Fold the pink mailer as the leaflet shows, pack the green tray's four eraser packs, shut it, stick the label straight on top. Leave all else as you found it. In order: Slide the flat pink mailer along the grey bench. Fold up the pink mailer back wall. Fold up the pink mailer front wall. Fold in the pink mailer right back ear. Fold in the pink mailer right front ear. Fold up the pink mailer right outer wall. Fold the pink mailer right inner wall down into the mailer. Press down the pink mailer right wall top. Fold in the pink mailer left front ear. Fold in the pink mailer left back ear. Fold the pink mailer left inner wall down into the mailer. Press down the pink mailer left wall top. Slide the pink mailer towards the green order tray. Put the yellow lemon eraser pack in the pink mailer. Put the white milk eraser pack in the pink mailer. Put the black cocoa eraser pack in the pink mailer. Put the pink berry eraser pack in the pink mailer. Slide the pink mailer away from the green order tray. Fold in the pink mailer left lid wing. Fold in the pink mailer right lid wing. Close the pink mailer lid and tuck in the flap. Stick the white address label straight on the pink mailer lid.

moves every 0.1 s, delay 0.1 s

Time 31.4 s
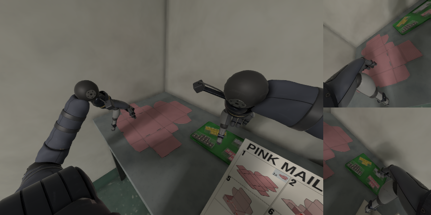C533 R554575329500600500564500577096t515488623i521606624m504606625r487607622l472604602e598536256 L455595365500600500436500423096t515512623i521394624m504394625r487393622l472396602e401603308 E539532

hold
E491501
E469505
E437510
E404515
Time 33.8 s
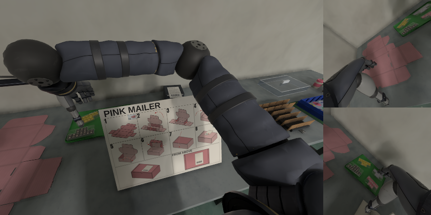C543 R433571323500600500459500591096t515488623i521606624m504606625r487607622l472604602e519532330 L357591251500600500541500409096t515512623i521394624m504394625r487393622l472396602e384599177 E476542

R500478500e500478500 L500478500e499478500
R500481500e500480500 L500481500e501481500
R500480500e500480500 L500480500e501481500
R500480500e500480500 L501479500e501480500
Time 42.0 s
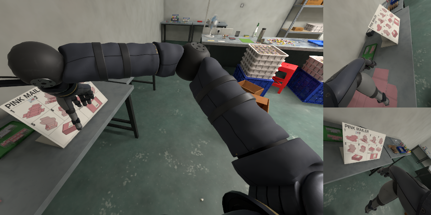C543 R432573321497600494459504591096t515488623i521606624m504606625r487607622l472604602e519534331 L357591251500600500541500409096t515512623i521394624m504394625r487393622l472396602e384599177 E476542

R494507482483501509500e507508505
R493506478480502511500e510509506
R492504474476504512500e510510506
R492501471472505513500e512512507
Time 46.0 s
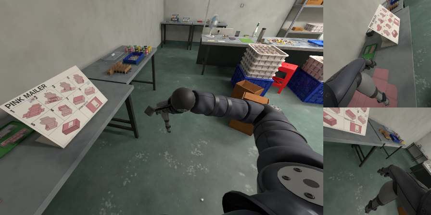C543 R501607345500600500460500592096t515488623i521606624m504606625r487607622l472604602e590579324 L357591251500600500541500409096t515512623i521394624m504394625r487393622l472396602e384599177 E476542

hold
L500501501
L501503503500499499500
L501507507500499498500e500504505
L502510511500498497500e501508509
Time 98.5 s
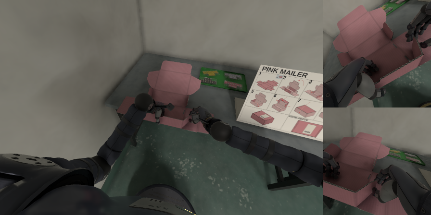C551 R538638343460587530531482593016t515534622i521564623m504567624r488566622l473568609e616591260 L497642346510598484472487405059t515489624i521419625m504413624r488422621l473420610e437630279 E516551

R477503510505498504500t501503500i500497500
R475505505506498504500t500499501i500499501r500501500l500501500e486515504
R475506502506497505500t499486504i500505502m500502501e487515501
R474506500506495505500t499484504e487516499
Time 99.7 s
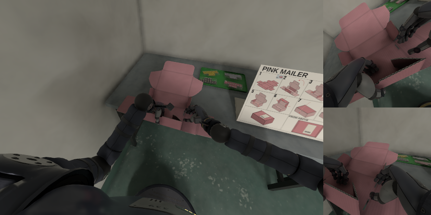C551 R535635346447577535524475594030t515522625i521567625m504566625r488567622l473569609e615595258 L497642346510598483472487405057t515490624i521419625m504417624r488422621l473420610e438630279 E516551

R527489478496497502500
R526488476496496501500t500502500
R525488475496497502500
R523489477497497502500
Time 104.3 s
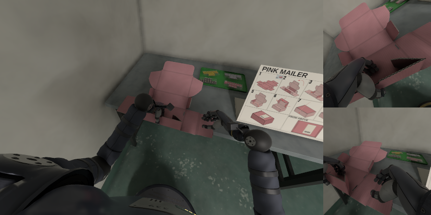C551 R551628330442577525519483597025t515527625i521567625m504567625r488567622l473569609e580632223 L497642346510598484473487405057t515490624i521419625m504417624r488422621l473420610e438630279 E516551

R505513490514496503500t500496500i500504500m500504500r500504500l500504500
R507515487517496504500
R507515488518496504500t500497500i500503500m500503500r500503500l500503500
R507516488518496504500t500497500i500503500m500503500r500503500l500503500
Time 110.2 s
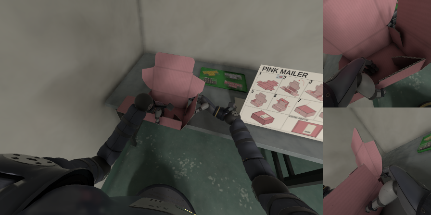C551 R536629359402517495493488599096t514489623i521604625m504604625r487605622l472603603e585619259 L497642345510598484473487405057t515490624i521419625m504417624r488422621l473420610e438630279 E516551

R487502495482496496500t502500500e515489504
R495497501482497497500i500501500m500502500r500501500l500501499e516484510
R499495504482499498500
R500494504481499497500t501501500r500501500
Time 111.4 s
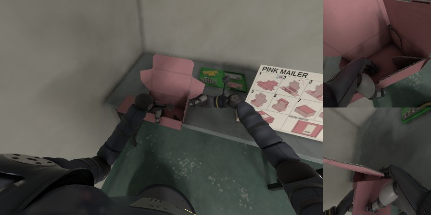C551 R533624360402516488499558581096t516491623i521605624m504606626r487608621l472602603e599604267 L497642345510598484473487405058t515490624i521419625m504417624r488422621l473420610e438630279 E516551

R479508501509504504500r500493501l500499501
R483508498510502501500t498506502i500496501m500495500r500490501l500496502
R487508496512502498500t496505501r500491500
R489510494515502497500t495503501i500496500r500497500l500499500
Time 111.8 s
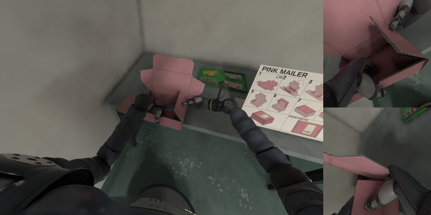C551 R527625362401511496502550587094t520493624i521602625m504602626r488602621l472604603e595609264 L497642345510598484473487405058t515490624i521419625m504417624r488422621l473420610e437630279 E516551

R493511492517502497500t495506501i500498501m500501500r500498500l499498501
R497512491516502497500t496508501i500497501m500499500l499498501
R498510493510501498500
Rm500499500
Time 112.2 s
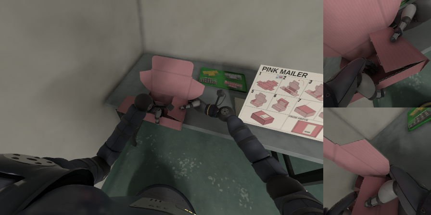C551 R526628360401516502507528596085t521499626i521599626m504601626r488598621l474600605e594615258 L497642345510598484473487405058t515491624i521419625m504417624r488422621l473420610e437630279 E516551

R499505499501500500500i500499500
hold
hold
hold
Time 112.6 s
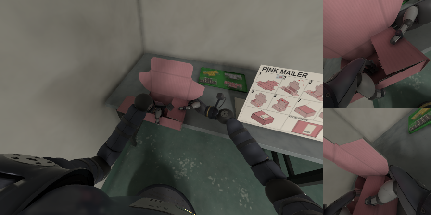C551 R526629359401517503507525597081t522502626i521596626m504599626r488598621l474599605e593616257 L497642345510598484473487405058t515491624i521418625m504417624r488422621l473420610e438630279 E516551

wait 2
L499493496498501500500t500500501i500499500m500498501r500499500l500499500
Rl498500500 L499480493499502499500i500498500r500496500l500496500
R499505498t493502500 L502470497501502499500t500505500i500494500m500495500r500490500l500491500
L506468501503501498500t500502500i500496500m500498500r500492500l500493500e504492519
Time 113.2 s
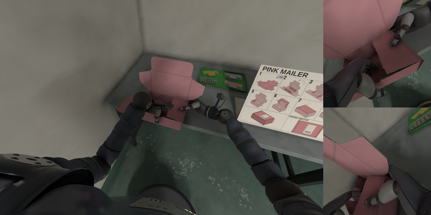C552 R525629359401517503507525597082t522501626i521596626m504599626r488598621l474598605e593616256 L497637343510598483471487405060t515491625i521417625m504415625r488420621l473417610e438630279 E516551

L509469505503501498500e505491521
L512472508503502498500t500497500i500503500m500504500r500502500l500503500e509491521
L522475510503502497500t501492500i500504500m500502500e509488526
L530480512504501497500t500497500i500503500m500503500r500503500l500500499e510486527
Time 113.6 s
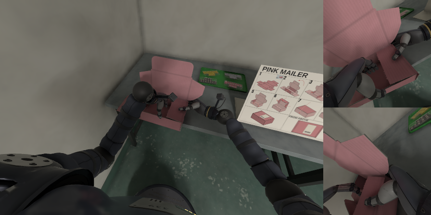C552 R525629359401517503507525597083t522500626i521596626m504599626r488597621l474598606e593616256 L502624346513598488469493405062t515492625i521415625m504415625r488415621l473414610e440627288 E516551

L531490512504501498500t500497500i500502500r500504500l500502499e506487523
L528502509503500498500t501488499i500508500m500505500r500505500l500504500e504492513
R499504499 L516516505502499497500t500501500i500501500m500501500
R499504499500499500500 L507524501501499497500t500490499i500506500m500504500l500503500
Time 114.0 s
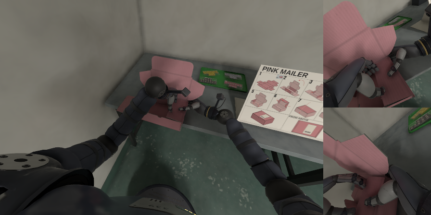C552 R525629359401517503507525597083t522500626i521596626m504599626r488597621l474598606e593616256 L514621351516598493468498405048t516483624i521421625m504419625r488420621l473417609e443622297 E516551

R502503500498497500500 L501522500500499498500t499503500i501500500
R508502501495493500500 L500523499499499499500i500501500m500499502
R517501504492489500500m500499500 Lt500495500i500502500m500501501
R523500504491486500500i500499500 Lt500491500i500505500m500502501
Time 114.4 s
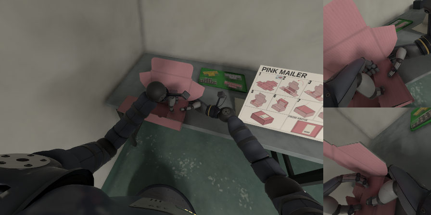C551 R527629359401517498503528596080t518503626i521596626m504599626r488598621l473598606e593615260 L516624352520598496469502405048t515484624i521422625m504420624r488421621l473419609e443623296 E516551

R522499502492484500500t498502500r500498501l499499501
R517500500496484500500l500501500 Lt500492500i500502499
R511504500506490500500t500501500l500499500 Lt500495500i500499499
R507508500514497500500r500499500l501500500 Lt500496500i500497500
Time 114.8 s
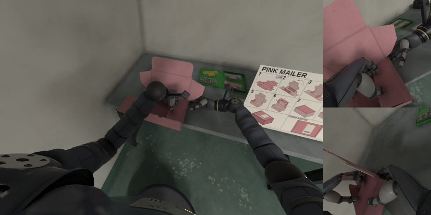C551 R536628358405516473480536591079t516504626i521596626m504599626r488599622l472597606e594608269 L515623352520598495470502405045t515484624i521427625m504420624r488421621l473419609e443623296 E516551

R506511499518501501500m500499500l500499501e499511488 Lt500497500m500501501
R506510498519503501500
R504511498518504500500l499500500 Lt500497501i500499500
R499510500517506500500i500498500r500499500l499502499
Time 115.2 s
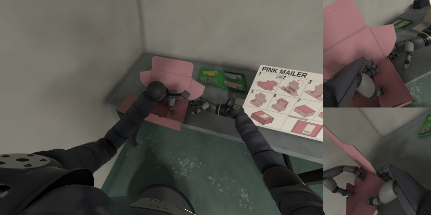C551 R538632356404522480482510598078t516504626i521597626m504598626r488598622l473595607e592612265 L515623352520598495470502405047t515484623i521424625m504420623r488421621l473419609e443623296 E516551

R491509504515507500500l499500500 L500521499
R485507506512507500500 L500522499t500495501i500501500m500502502
R488504505507505500500t500501500i500498500m500499500l500499501 L503529498498498499500t500493500i500502500
R496503503 L506538497498497497500
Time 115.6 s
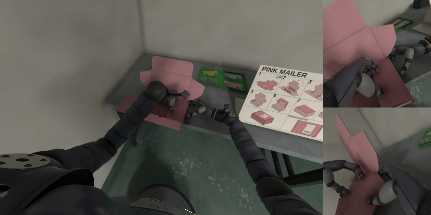C551 R533634357403525494491489599078t516504626i521596626m504598626r488597622l472595607e588619259 L515623352520598495470502405047t515484624i521424625m504421624r488421621l473419609e443623296 E516551

Rl500502499 L510547495497497497500m500502501
R502503504t500502500i500497501m500499500l500499500 L502503505499500500500
R502504506 L500503506t505494501r500501500
hold
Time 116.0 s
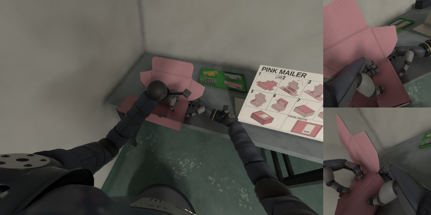C551 R534635357403525495492488599076t515505626i521595626m504597626r488597622l473593608e587619258 L516622353521598495472501404040t514478623i521426625m504422624r488421621l473419609e444623295 E516551

Rt500502500i500498500m500499500r500499500l499505498 Lm500501501
Rt500503500i500498500
Rt500490499i500503499 Lt500507501i500497500m500499501
Rt501488498
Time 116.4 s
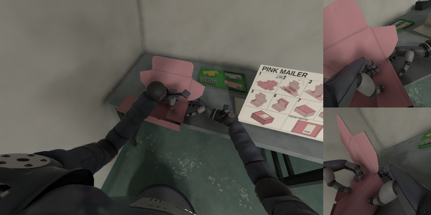C551 R533634357403525495492488599072t515507626i521592626m504596626r488596622l472595607e587619258 L516623352523597495472502404038t515478623i521426625m504423625r488421621l473419609e444624295 E516551

Rl500502499 Li500497500
Rt500497499 Lm500497500
Rt500501500
Lm500497500
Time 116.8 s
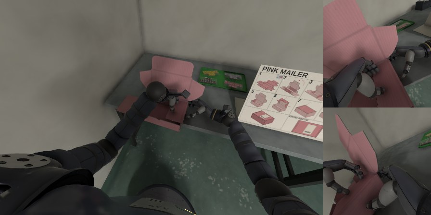C551 R533635357403525495492489599085t515496624i521596626m504596626r488596622l473595607e587619257 L516624352523597495472502404047t515484624i521422625m504423625r488421621l473419609e444624294 E516551

Lm500497501
Lm500498501
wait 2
R504497496493498500500r500501500l499503499 L500503500m500499501
R508494493486496500500t500499500i500501500m500501500 L500504500
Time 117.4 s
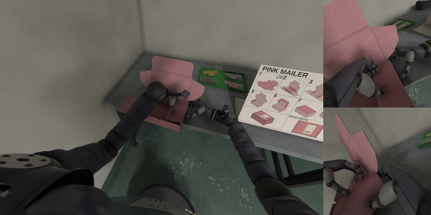C552 R533635357403525495492489599084t515497624i521596626m504596626r488596622l473595607e587619257 L516624352523597495472502404048t515484624i521422625m504422625r488421621l473419609e443624294 E516551

R509492494483495500500
R505492497482496500500i500501500m500502500r500502500l500502499 L500501500
R500492501482496500500t500499500
R496492504482497500500i500501500 Lm500499500
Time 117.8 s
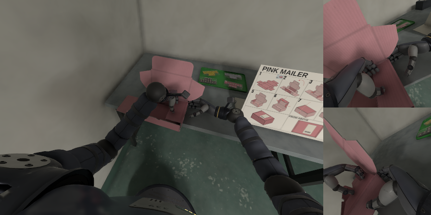C552 R536632354404522484486512598086t515496624i521598625m504597626r488597622l472598606e593614259 L516624352523597495472502404048t515484624i521422625m504422626r488421621l473419609e443624294 E516551

R496492504482498500500
R497493503483500500500 Lm500499500
R488495507487505500500 L501501500
R477497510492511500500t500502500m500499500l500499500
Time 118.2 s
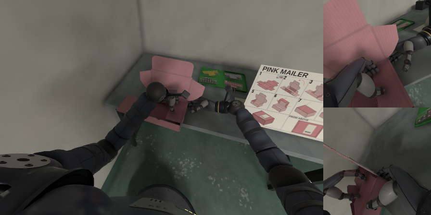C552 R535628355404517476484537591089t515495624i521599625m504599625r488599622l472598606e595609265 L516624352523597495472502404048t515485624i521422625m504422625r488421621l473419609e443624294 E516551

R473501504499513500500t500501500i500499500m500499500r500499500l500501500e501507490 L500501500t500499500
R479505496506513500500t500501500m500501500r500498500l500501500
R490506493511512500500i500498500m500498500 L501501500
R498505494513511500500r499497500 Lr500501500l500501500
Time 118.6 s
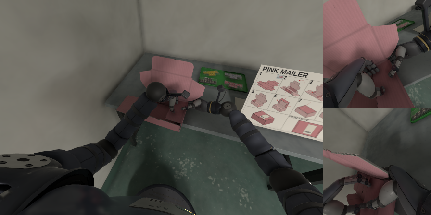C552 R526628358402516493500540592087t515497624i521598625m504599625r488600621l473598606e596611261 L516624352523597495472501404048t515485624i521422625m504422625r488421621l473419609e443624294 E516551

R501503496510507500500r499497500l499500500 L492496501500500496500t501494500i500502500m500501500
R500502498505503500500r500499500 L480491504500500491500t501489499i500505500m500503500r500502500l500502500
R499502499502501500500 L470491507499500487500t502482497i500509499m500506499
Rt496501500 L468495509498500485500i500509499m500506499r500503500l500503500
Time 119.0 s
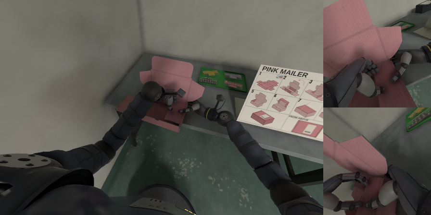C552 R525629357401516505510527596085t518496624i521596626m504597625r487597621l472597606e595616255 L512623353528596495472503404042t515480624i521424625m504423625r488422621l473420609e439625292 E516551

Rt495501500 L473508506497501483500t499506501i500498500m500501500l500502500
Rt494501500 L480522501497501482500t499511502i500496501m500500501r500503500l500503500
L483530498498500482500i500496501
Rt493502500 L485530497498500483500l500501500
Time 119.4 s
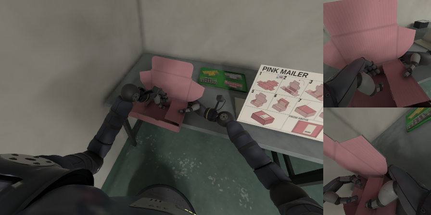C552 R525629357401516506510526596086t518496624i521596626m504597625r488597621l472597606e595616254 L502625355551586491472506404034t515476624i521427625m504426625r488425621l473423609e429628281 E516551

Rt492502500 L491519498499500489500
L497507500
Rt492502500
Rt492502500
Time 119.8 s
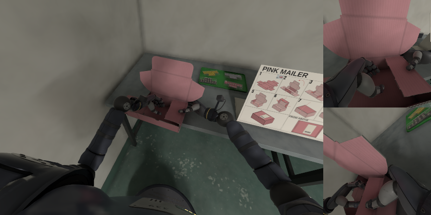C552 R525629357401516506510526596085t517496624i521596626m504597625r488597621l472597606e595616254 L499633354564576490473509404038t515479624i521427625m504427626r488427621l473424609e425630271 E516551

Rt491502500
hold
hold
Rt491502499
Rt496503500i500499500m500499500
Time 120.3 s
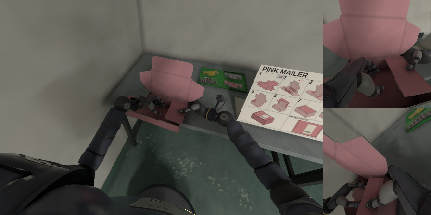C552 R525629357401516506510527596085t516497625i521596626m504597625r488597621l472597606e595616254 L498633354564576490474509404038t515480624i521427625m504427626r488427621l473424609e424630271 E516551

Rt498507501i500496501m500498500
Rt499509501i500496501
Rt498506501i500498500 L500501500t500497500i500503500m500503500r500503500l500503500
Rt497503500r500494500l500499500 L502506500500500501500t500494499m500502499
L503512500501501503500t500497500i500503500m500504500l500503500
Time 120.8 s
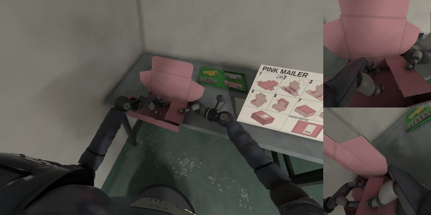C552 R525629357401516506510526596081t519499625i521594626m504596625r488597621l472597606e595616254 L498633354564576490474509404035t515478624i521428625m504428626r488428621l473426609e424630271 E516551

Rt497501500r500494500 L504515501502501503500t500497500i500504500m500504500r500504500l500504500
R500502500i500502500m500501500r500503500l500503499 L503515502502501503500t500494499i500504499m500502500r500505500l500506500
R500501500498500500500t496502500 L501515502502501503500t500499500i500503500m500503500r500503500l500503500
R500500500495501500500t496502500i500502500l500502499 L500512502t500498501i500503500m500503500r500503500l500503500
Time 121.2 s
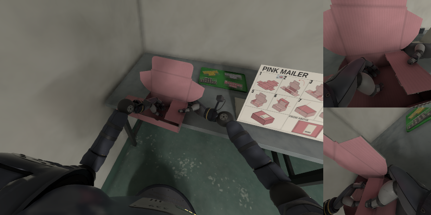C552 R525629357401516506510527596083t519497625i521594626m504595625r488595621l473595607e595616254 L500640354560580491472510405025t515473624i521433625m504432625r488433621l473431609e425630271 E516551

R499497501490502501500t496501500i500501500m500501500l499502499 L500507501501501501500t500496500i500502500m500502500l500501500
R497494502486503502500t497500500i500502500m500501500r500501500 Lt502482495i499510497m500505498r499500501
R497495503489502501500t498500500m500501500r500501500l499502499 Lt503471489i499515495m500509497
R499497502496501500500m500501500 Lt502481493i500511497m500507498
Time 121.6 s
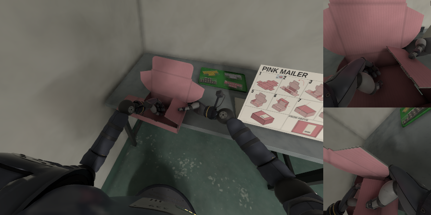C551 R524627357401515506512541590086t516496624i521597626m504597625r488597621l473596606e598613257 L500641355559580492471512405010t516462622i521440624m504436624r489438620l472433609e425630271 E516551

R499500500t499500500l500502499 Lt498514505i501493503m500497502
Rt498500500l500503499 Lr499496502
Li500493502r498496502
Rt498501500l499502499 Lr498495502
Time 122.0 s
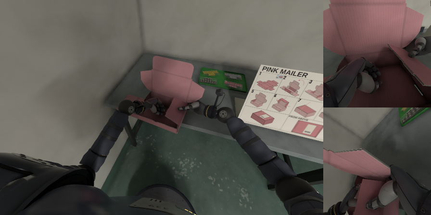C551 R524627357401515507512542590087t516495624i521597626m504597625r488598621l473598606e598612257 L500641355559581492471512405016t515467624i521437625m504436625r489437620l472433609e425630271 E516551

Lt500502500
Lr498494503
Rt498501500l500499501
Lr498493503
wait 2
R500501499500502500500 L499508500r498492503
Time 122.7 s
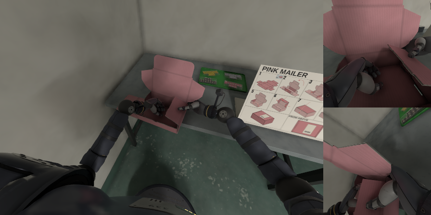C551 R524627357401515507513542590087t515495624i521597626m504597625r488598621l472599605e598612258 L500641355559581492471512405021t515471624i521435625m504435626r488437621l472433609e425630271 E516551

R500503497501503500500t499502501i500501500 L499510501
R497504494505503499500t499502500i500499500l500499501 Lr498491503
R495505492508503498500t499501500i500501500r500499500 L499509500r498490504
R495507492511503497500t498506500i500498500m500499500l499499500 Lr497489504
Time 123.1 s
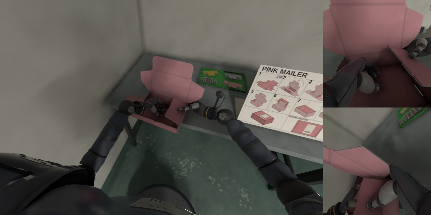C551 R524627357402515509515540590086t516496625i521598626m504597625r488598621l473599605e599613256 L500641356559580493471513405021t515471624i521435625m504435626r488438620l472433609e425630271 E516551

R497510493513503496500t497508501i500497500m500498500l499501500
R498509495509502497500m500497500r500498500l499503499 Lr497488504
Rt493506500i500497500m500496500l499496502
Rl500501499 Lr497488504
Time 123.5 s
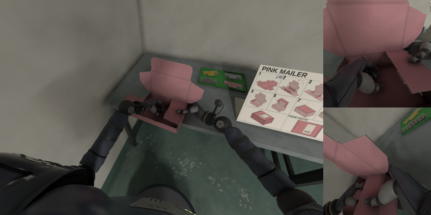C551 R523629354403517516520523595078t523503625i521595626m504597625r488598621l472601604e598616251 L500641356559581493471513405021t515471624i521435625m504435626r488437621l472433609e425630271 E516551

Rt493502500i500498500l500499501 Lr497487504
Rm500497500r500498501l499498501
Rt492500500l499499501 Lr497486504
Rr500499500l499501499
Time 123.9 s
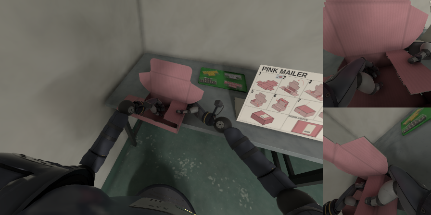C551 R523629354403517516520523595077t523503625i521594626m504595625r488597622l473600605e598616250 L500641356559581493471513405021t515471624i521435625m504435626r488437621l472433609e425630271 E516551

Rt492499499m500498500
Ri500501500l500499501 Lr497485504
hold
Rt492499500
Rl499501499 Lr496484504
R499506500
R499506501t492497500i500501500m500499500
